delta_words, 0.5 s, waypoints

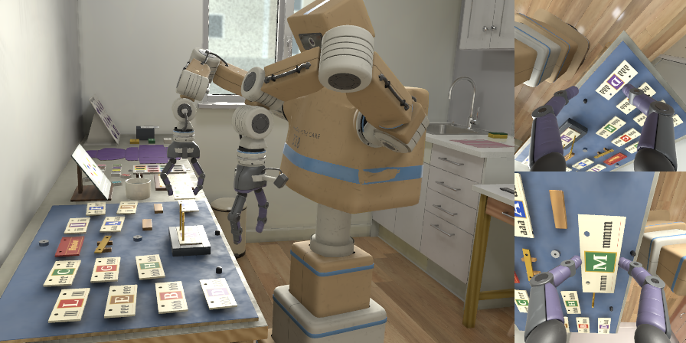R -202 380 1373, -1 100 0, 97 1 24, 53, tips 0 -36 146, 0 34 146. L -5 359 990, 0 100 0, -53 0 -85, 68, tips 0 43 146, 0 -42 147. Base. Camera 518, 1 22 97, 100 -3 0

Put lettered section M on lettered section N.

R right 50 down 1 near 87 tipaway 0 close 14t500507499i500491498 L near 1 open 1t500500499i500500500 B500500500
